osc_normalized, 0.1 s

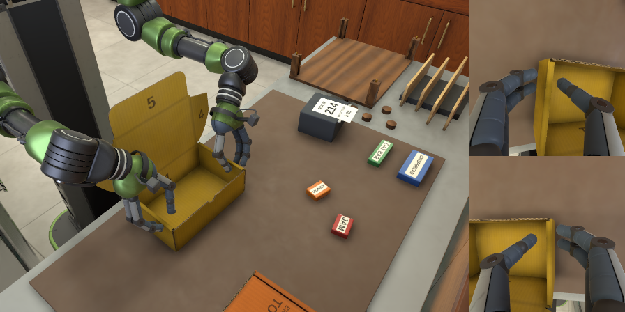R 540 -50 112, 35 18 -92, 20 -97 -12, 28, tips 0 -23 146, 12 22 146, -12 23 146. L 506 181 92, 38 -16 -91, 14 -96 23, 28, tips 0 23 145, 12 -22 146, -12 -22 146. Base. Camera 995 -258 733, -54 49 -68, 67 74 0

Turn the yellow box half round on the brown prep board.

[0.038, 0.034, 0.023, -0.055, -0.105, 0.199, 0.49, 0.000, 0.000, 0.000, 0.000, 0.000, 0.000, 0.000, 0.000, 0.000, 0.009, 0.088, 0.109, 0.039, -0.023, 0.017, 0.52, 0.000, 0.016, 0.000, 0.000, -0.021, 0.002, 0.000, -0.020, 0.000, 0.000, 0.000, 0.000]
